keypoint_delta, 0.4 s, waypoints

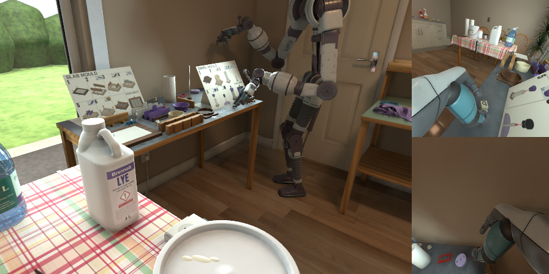R 121 172 2279, -50 73 -47, -69 -1 72, 25, tips 22 26 153, 22 89 155, 9 54 93. L 208 509 1750, -65 76 -3, -5 0 100, 24, tips 21 -27 153, 22 -89 155, 8 -54 93. Base. Camera 1304, 0 40 92, 100 -1 0

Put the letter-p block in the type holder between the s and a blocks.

R500500500t500500500i500500500m500500500 L492519499500501505500501496t500500500i500500500m500500500 B500500500
